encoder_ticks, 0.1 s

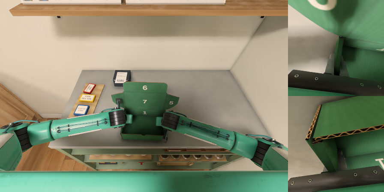R joints 32 34 -71 111 16 -81 74, 493 -123 873, 43 -2 -90, 5 100 1, 9. L joints 43 36 -83 111 20 -76 76, 510 117 885, 46 -2 -89, -5 -100 0, 9. Torso joints 808. Base. Head 0 52. Camera 129 0 1593, 62 0 -78, 0 -100 0
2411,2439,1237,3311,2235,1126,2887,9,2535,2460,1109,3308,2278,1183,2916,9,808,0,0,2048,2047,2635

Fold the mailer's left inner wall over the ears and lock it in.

2405,2439,1234,3310,2207,1135,2901,0,2534,2460,1107,3305,2285,1196,2908,9,808,0,0,2048,2047,2635
